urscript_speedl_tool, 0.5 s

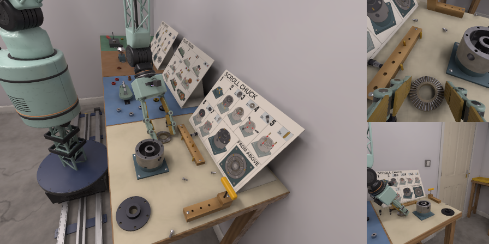R -40 525 575, 36 78 -51, -83 1 -56, 72. Base. Camera 1419, 6 62 78, 100 -9 0

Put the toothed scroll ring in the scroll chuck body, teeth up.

speedl(in_tool([0.012, 0.002, -0.011, 0.00, 0.00, 0.00]), a=5)
rq_move(164)
set_base([0.000, 0.000, 0.000])
